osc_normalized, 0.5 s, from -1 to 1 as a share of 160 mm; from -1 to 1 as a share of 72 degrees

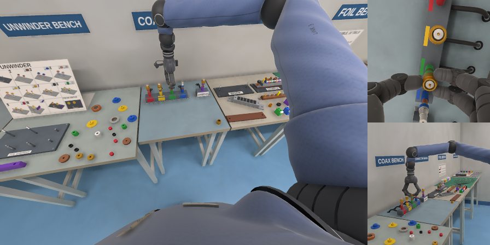R 835 -64 106, 0 0 -100, 100 9 0, 15, tips 0 -21 158, 15 17 160, -15 17 160. Base. Camera 133 -18 562, 63 -11 -77, -18 -98 0

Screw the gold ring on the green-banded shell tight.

[0.001, 0.002, 0.011, 0.001, 0.000, -0.002, 0.68, 0.000, -0.070, 0.020, 0.000, 0.068, 0.018, 0.000, 0.061, 0.018, 0.000, 0.000, 0.000]
